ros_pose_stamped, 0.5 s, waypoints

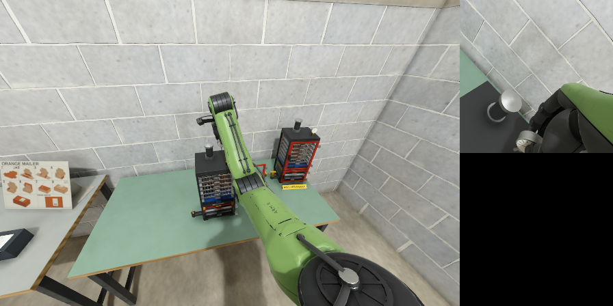R 641 -358 1268, -6 -18 -98, 96 -29 0, 7, tips 15 35 124, 24 57 125, 7 56 126, -10 38 59. Base. Head -34 35. Camera 122 -50 1616, 68 -46 -57, -57 -82 0
pose: {position: {x: 0.6406, y: -0.3578, z: 1.2678}, orientation: {x: 0.800, y: 0.593, z: -0.075, w: 0.055}}
gripper: {position: 0.0069}
thumb: {thumb_x: 0.0153, thumb_y: 0.0347, thumb_z: 0.1242}
index: {index_x: 0.0242, index_y: 0.0569, index_z: 0.1252}
middle: {middle_x: 0.0068, middle_y: 0.0562, middle_z: 0.1256}
ring: {ring_x: -0.0099, ring_y: 0.0378, ring_z: 0.0589}
base: {forward: 0.0000, left: 0.0000, turn_left: 0.000}
head: {pan: -0.602, tilt: 0.608}

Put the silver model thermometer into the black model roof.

pose: {position: {x: 0.6339, y: -0.3713, z: 1.2372}, orientation: {x: 0.820, y: 0.565, z: -0.076, w: 0.052}}
gripper: {position: 0.0000}
thumb: {thumb_x: 0.0173, thumb_y: 0.0524, thumb_z: 0.1177}
index: {index_x: 0.0217, index_y: 0.0476, index_z: 0.1213}
middle: {middle_x: 0.0053, middle_y: 0.0472, middle_z: 0.1206}
ring: {ring_x: -0.0099, ring_y: 0.0383, ring_z: 0.0587}
base: {forward: -0.0001, left: 0.0000, turn_left: 0.000}
